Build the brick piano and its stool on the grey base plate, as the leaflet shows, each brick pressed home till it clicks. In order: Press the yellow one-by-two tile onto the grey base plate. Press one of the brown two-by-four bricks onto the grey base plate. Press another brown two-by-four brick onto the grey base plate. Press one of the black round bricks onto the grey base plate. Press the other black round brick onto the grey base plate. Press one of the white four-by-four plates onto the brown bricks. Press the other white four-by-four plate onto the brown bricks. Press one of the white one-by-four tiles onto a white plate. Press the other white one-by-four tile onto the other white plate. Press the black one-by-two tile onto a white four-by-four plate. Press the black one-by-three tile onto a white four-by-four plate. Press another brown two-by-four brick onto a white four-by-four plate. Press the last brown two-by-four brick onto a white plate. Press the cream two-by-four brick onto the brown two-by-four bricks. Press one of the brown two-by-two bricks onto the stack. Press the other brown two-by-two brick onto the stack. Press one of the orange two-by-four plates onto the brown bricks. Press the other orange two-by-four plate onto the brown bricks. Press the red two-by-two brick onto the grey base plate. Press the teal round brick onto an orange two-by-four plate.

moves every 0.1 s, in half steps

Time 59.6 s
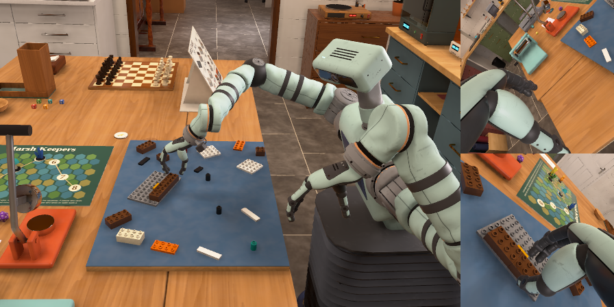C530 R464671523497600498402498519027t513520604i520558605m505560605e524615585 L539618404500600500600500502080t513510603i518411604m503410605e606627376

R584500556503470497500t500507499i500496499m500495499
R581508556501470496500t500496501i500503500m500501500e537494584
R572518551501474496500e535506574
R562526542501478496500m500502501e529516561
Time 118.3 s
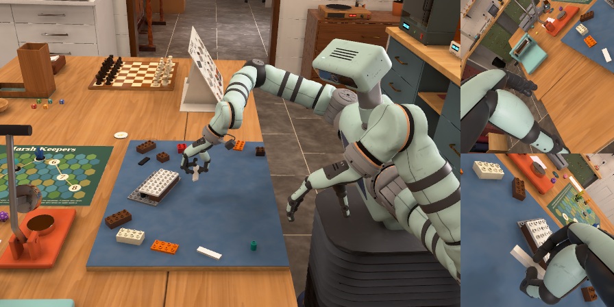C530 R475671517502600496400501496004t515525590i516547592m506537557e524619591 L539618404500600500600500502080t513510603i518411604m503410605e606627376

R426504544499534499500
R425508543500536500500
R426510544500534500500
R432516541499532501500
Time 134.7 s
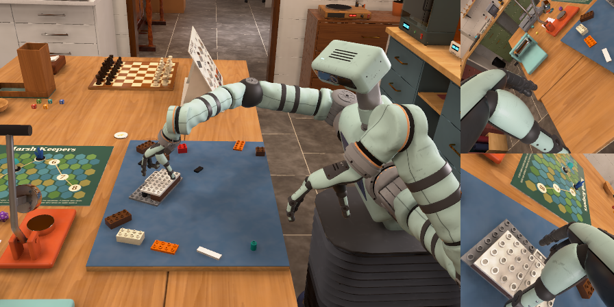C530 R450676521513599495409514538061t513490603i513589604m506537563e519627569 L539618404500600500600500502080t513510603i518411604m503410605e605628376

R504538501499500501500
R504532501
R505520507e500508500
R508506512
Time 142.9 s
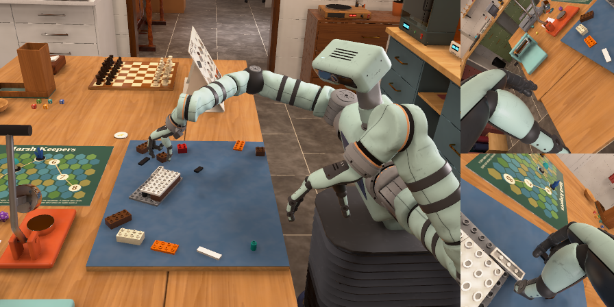C530 R449674547501600499406501534023t513514605i513562605m506537563e523626593 L539618404500600500600500502080t513510603i518411604m503410605e606627376

R499514516t500499500i500498500
Rt501506498i501490498m499500499
Rt500501500i500498500m499500500
Rt500507499i500494499m500500499
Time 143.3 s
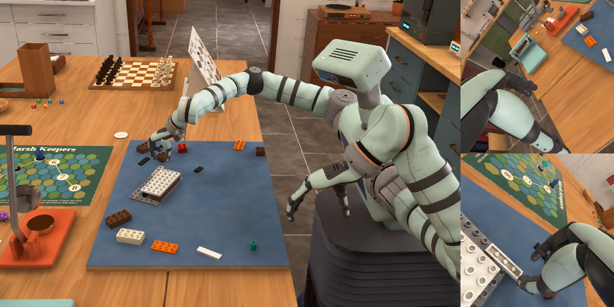C530 R448676548500600500406500534014t513519604i514555605m505537562e524627595 L539618404500600500600500502080t513510603i518411604m503410605e606627376

R501500501t499500501i499504501m500499500
R501516501
R503532503t500499500
R503536503
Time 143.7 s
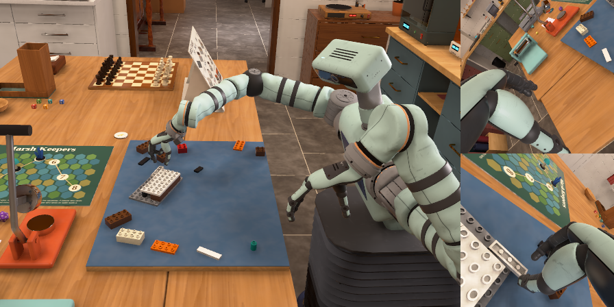C530 R448681548500600500406500534015t512520605i513558606m505536562e523629595 L539618404500600500600500502080t513510603i518411604m503410605e606627376

R501530501500502500500
R503518500
Re500496494
hold
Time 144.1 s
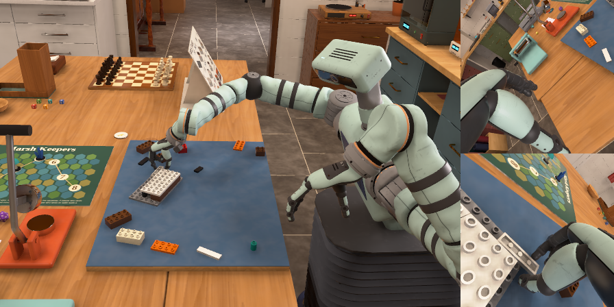C530 R448685548500600500406500535015t513520604i513559606m505536562e523630594 L539618404500600500600500502080t513510603i518411604m503410605e606627376

hold
hold
Li499500500m500506500
Li498500500m500528495
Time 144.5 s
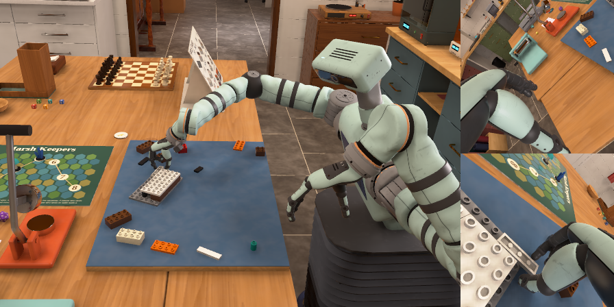C530 R448685548500600500406500535015t513520604i513559606m505536562e523630594 L539618404500600500600500502080t513510603i517411604m503414605e606627376

R503496503 Li496500500m501547477
Li496500500m502543464
Lm503524467
Lm502508481
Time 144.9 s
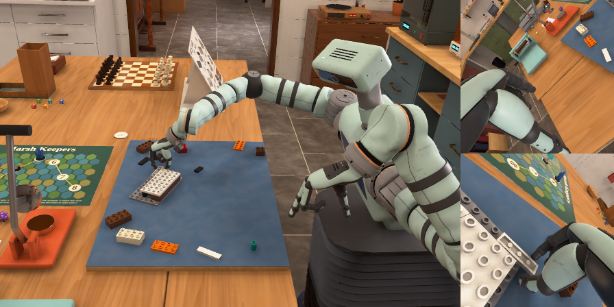C530 R448685548500600500406500535015t513520604i513559606m505536562e523630594 L539618404500600500600500502061t513510603i513412604m505462570e606627376

hold
Lm500501495
Rt500503500i500496500 Lt500498501i500503501m500500496
Rt500505500i500494500 Lt500492501i500509501
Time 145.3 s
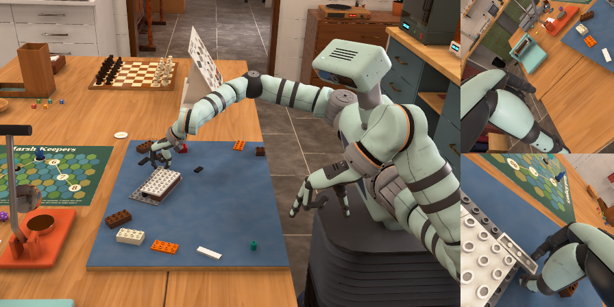C530 R448685548500600500406500535013t513521604i513557606m505536562e523630594 L539618404500600500600500502058t513510604i513414605m505464563e606627376

Ri500494500m500501500 Lt500488501i500512501
Rt500504500i500494500 Lt500488501i500510500
Rt500503500i501494500
Rt500504500i501493499 Lt500495499i500506499
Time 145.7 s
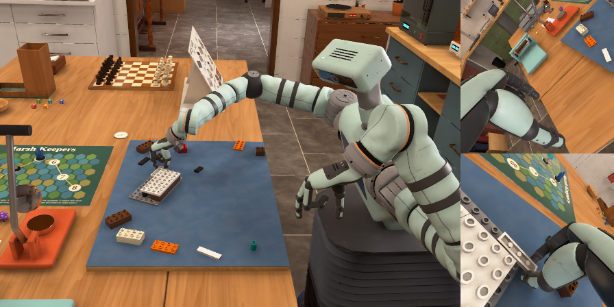C530 R448685548500600500406500535006t513525605i513551606m505537562e523630594 L539618404500600500600500502038t513496606i513427606m505464562e606627376

Rt500502500i500496499 Lt500497498i500510499
Rt501507498i501493497m500500499 Lt500493499i500511500
Rt501512496i502489496m500500497 Lt500490500i500505500
Rt501513496i502488496 Lt500489500i500505500
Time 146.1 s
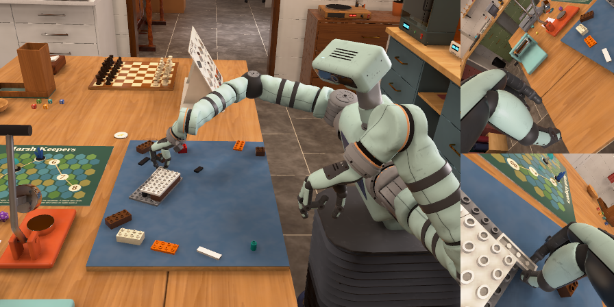C530 R448685548500600500406500535005t513526604i514549605m505537561e523630594 L539618404500600500600500502025t513488605i513437605m505464562e606627376

Rt501513496i502488496m500500497 Lt500498500
Rm500500497 Lt500496499i500509498m500500498
Ri502487495 Lt500498500i500501500m499500500
Rm500500497 Lt500497500i500501500m499500500
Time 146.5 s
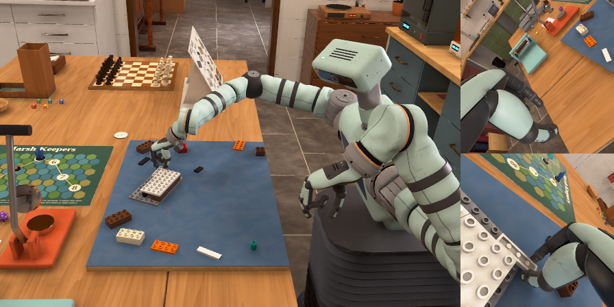C530 R448685548500600500406500535004t513526604i513549606m505537557e523630594 L539618404500600500600500502018t513484604i513442605m505464562e606627376

Lt500493499i500504499m500500499
Lt500499500i500499500m500500501
Ri502488496m500500498 Li499497500
Li499496501m500500501
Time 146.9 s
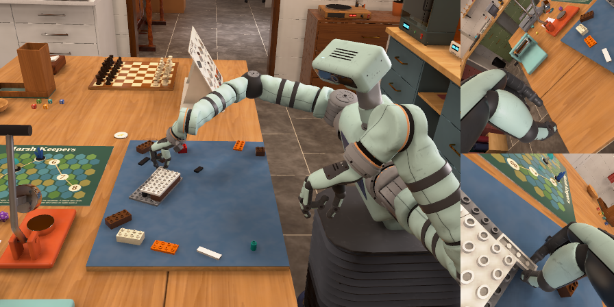C530 R448685548500600500406500535005t513526604i513549606m505537555e523630594 L539618404500600500600500502017t513481604i513441605m505464562e606627376

hold
Rm500501498
R501496501
R501494501
R501488501
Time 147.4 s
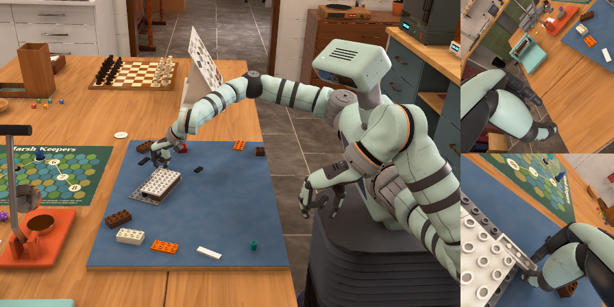C530 R448685548500600500406500535005t513526604i513549606m505538553e523630594 L539618404500600500600500502018t513482604i512440605m505464562e606627376

R503482503
R503474503
R501462501
R501452501
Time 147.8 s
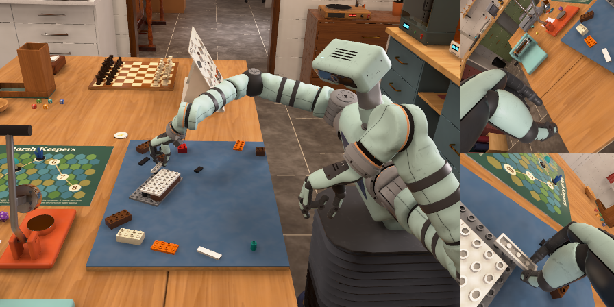C530 R448680548500600500406500535005t513526604i513549606m505538553e523627594 L539618404500600500600500502018t513482604i512440605m505464562e606627376

R503446503
R504444498499500499500
R514460481487500491500
R522476463476502484500
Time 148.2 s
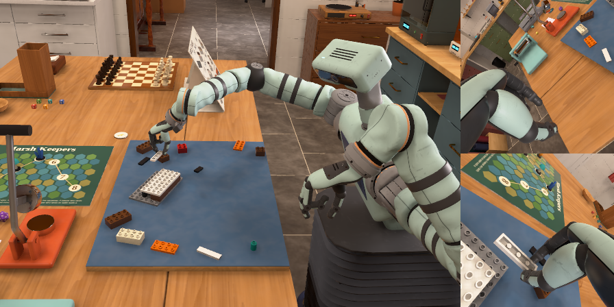C530 R450669546503600496406504535005t513526604i513549606m505538553e524623594 L539618404500600500600500502018t513482604i512440605m505464562e606627376

R524482455472502480500
R526484453470502479500
R527484455470502479500
R527484455470500479500
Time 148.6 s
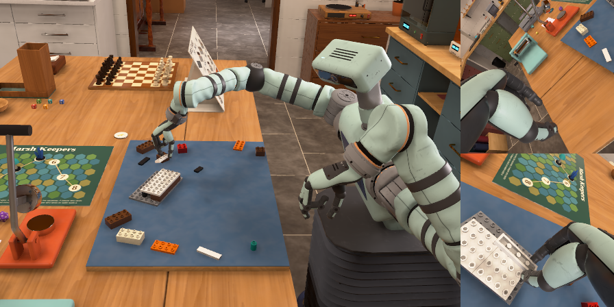C530 R455666535518595474409526533005t513526604i513549606m505538553e523623591 L539618404500600500600500502018t513482604i512440605m505464562e606627376

R526484456470502479500
R527484455470502479500
R527484455470502479500
R527484455470502479500
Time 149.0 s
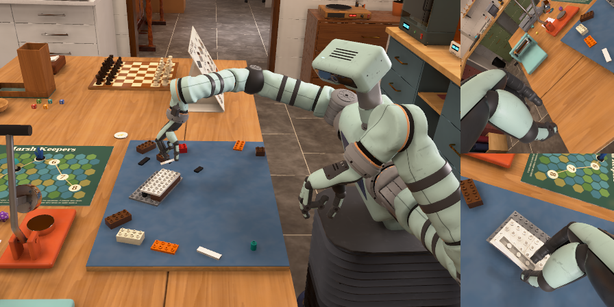C530 R461663523532583454416547526005t513526604i513549606m505538553e522624589 L539618404500600500600500502018t513482604i512440605m505464562e606627376

R527484455472502480500
R527486455472502480500 L500498506501500501500
R527486455469502481500 L484504521512500508500
R527486455469502481500t502513496 L468512536524500516500
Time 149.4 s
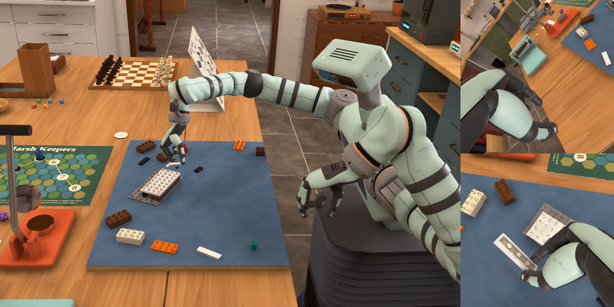C530 R467660512543565437425564515005t513526604i513549606m505538553e521627587 L537619406498600504600502502018t513482604i512440605m505464562e605628376

R527488455470502479500 L461516543529500518500
R528486453470502479500 L463516545531500519500
R528486453470500479500 L463516545532500521500
R528486453470500479500 L462518546532500521500
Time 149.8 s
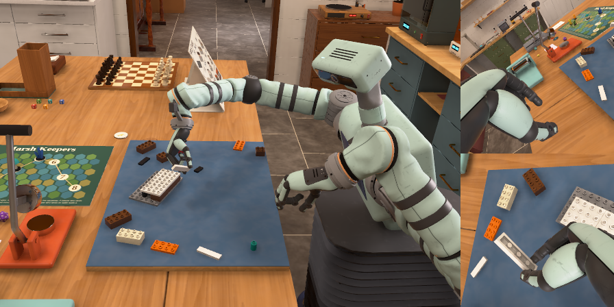C530 R473656500551542424436577500005t513526604i513549606m505538553e520632586 L528623416484595527599515504018t513482604i512440605m505464562e606634375

R528488453470502479500 L462518546531500519500
R528488453470502479500 L460518545531500519500
R528486453469502481500 L460518545531500519500
R528488450469502481500 L462520546532500521500
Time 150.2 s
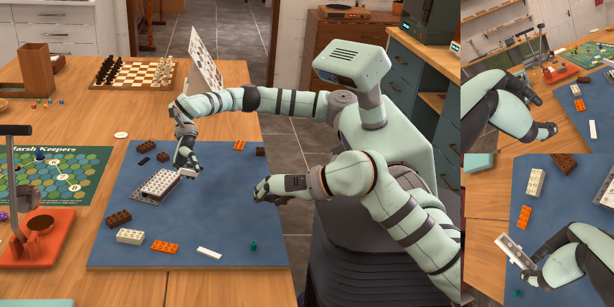C530 R479653489554515417449584482005t513526604i513549606m505538553e519639584 L518628426472584547596527509018t513482604i512440605m505464562e606639375

R530488452470502479500e497550479 L462520546532500521500
R530488452470502479500e499554477 L460520545531500519500
R528488453470502479500e501560472 L460520545531500519500
R530488452470502479500e505562467 L460520545532498521500
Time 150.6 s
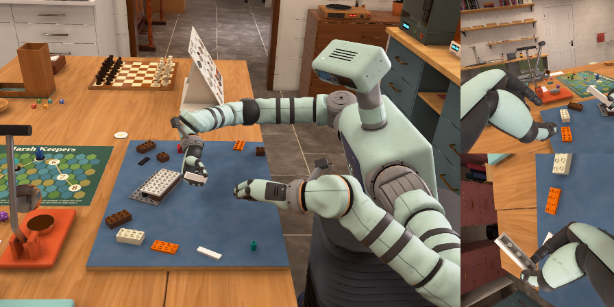C530 R485650477553488416462585464005t513526604i513549606m505538553e519650579 L508632436461565565591538517018t513482604i512440605m505464562e604643375

R531486450470502479500e507556466 L462520546532498521500
R528486453473502482500 L463520547531500519500
R518492473482502490500 L463520545531500519500e440562508
L464518543529500518500
